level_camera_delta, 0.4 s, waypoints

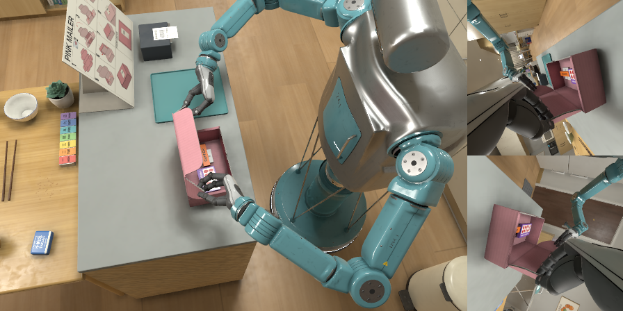R -112 922 618, -74 47 -48, 55 0 -84, 0, tips 15 40 123, 21 51 124, 6 56 125. L -51 922 355, -87 48 11, -12 0 -99, 0, tips 15 -40 123, 20 -52 124, 5 -57 124. Base. Camera 1907, 3 89 45, 100 -4 0

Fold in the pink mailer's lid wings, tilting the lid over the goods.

R513500489500521500500t505530484i498479489m499488494 L506499516500479501500t505471485i499520489m500509495 B500500500
